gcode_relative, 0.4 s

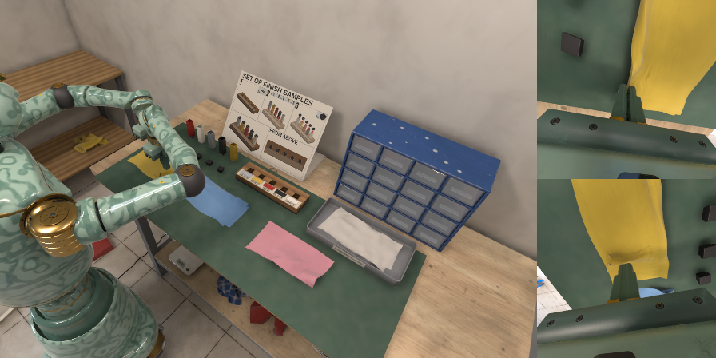R 485 -81 62, 0 -1 -100, 100 -1 0, 0. L 547 74 29, 0 0 -100, -100 1 0, 2. Base. Camera 17 -861 884, 57 39 -72, 60 -80 5

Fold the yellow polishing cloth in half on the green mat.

T1 G91 G1 X-19.0 Y4.7 Z-14.2 A0.0 B0.0 C0.0 S0.1
T2 G91 G1 X0.0 Y0.0 Z0.0 A0.0 B0.0 C0.0 S3.6
